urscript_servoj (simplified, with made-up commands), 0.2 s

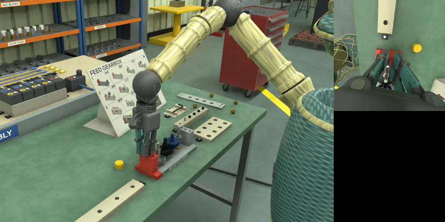R joints 133 14 59 106 -51 -66 11, 623 95 930, 0 0 -100, 87 -49 0, 14. Torso joints 452. Base. Camera 305 977 1527, 25 -87 -44, -95 -29 4
servoj([2.3205, 0.2524, 1.0336, 1.8558, -0.8952, -1.1584, 0.1876])
rq_move(222)
set_torso([0.452])
set_base([0.000, 0.000, 0.0000])

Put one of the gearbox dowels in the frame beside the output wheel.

servoj([2.3201, 0.2523, 1.0331, 1.8563, -0.8962, -1.1574, 0.1876])
rq_move(217)
set_base([0.000, 0.000, 0.0003])
